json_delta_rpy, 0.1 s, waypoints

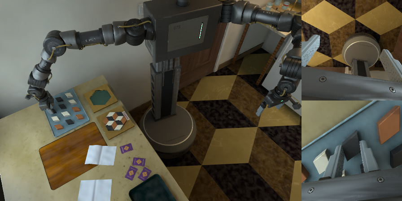R 20 -830 28, 0 0 -100, -99 12 0, 29. L 571 272 205, 0 0 -100, 0 -100 0, 110. Base. Camera 947 -482 1108, -57 19 -80, 34 94 -2

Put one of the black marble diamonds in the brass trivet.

{"right": {"position": {"x": -0.6, "y": 0.6, "z": -0.2}, "rotation": {"roll": 0.1, "pitch": -0.1, "yaw": -0.2}, "grip": 0.17}, "left": {"position": {"x": -0.1, "y": 0.5, "z": -0.4}}, "base": {"forward": 0.5, "left": 0.0, "turn_left": 0.0}}
